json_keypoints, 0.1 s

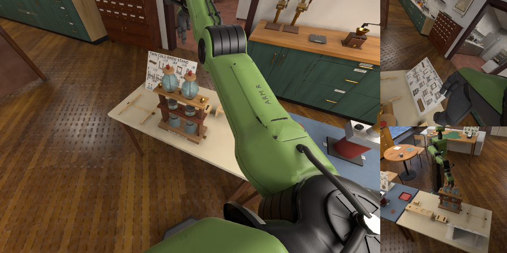R 784 -306 529, 5 3 -100, 97 -24 4, 40, tips 15 19 124, 24 74 125, 6 74 126, -10 41 66. Base. Head -25 52. Camera 117 -32 803, 56 -26 -79, -42 -91 0
{"arm": {"points": [777.3, -309.2, 648.3, 754.2, -298.5, 527.2, 812.8, -313.3, 529.8], "thumb": [15.4, 18.8, 124.5], "index": [23.6, 74.3, 125.5], "middle": [6.2, 74.3, 125.8], "ring": [-9.9, 40.5, 65.9]}, "base": [0.0, 0.0, 0.000], "head": [-0.437, 0.909]}

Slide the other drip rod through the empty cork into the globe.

{"arm": {"points": [777.4, -312.6, 649.6, 755.2, -302.2, 528.3, 813.5, -317.3, 531.4], "thumb": [15.4, 18.3, 124.5], "middle": [5.6, 74.4, 125.7], "ring": [-9.9, 40.7, 65.2]}}
